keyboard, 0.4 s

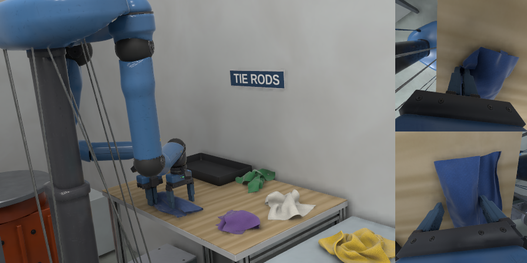R -126 662 1730, 1 100 0, -80 0 -61, 86. L -249 671 1779, 1 100 0, 80 -1 60, 10. Base. Camera 1544, -2 22 98, 100 9 0

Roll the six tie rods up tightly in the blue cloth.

L> d3 w2 x5
